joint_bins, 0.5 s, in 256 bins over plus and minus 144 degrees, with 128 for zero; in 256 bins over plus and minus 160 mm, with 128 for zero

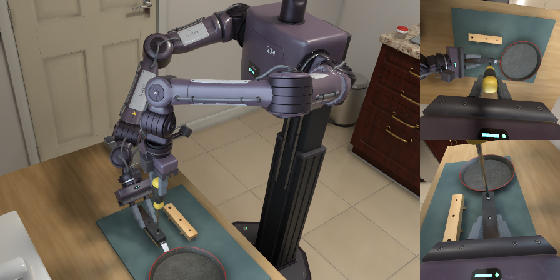R joints 80 8 -128 56 -7 37 -110, 563 94 56, -7 73 -68, 100 9 -1, 30. L joints 112 26 -116 82 -76 22 151, 556 153 245, 0 0 -100, -11 99 0, 29. Torso joints 827. Base. Camera 925 928 1042, -45 -67 -60, -86 51 7

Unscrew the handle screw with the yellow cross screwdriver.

128 128 128 128 128 128 128 0 133 126 120 129 135 133 78 1 128 128 128 128
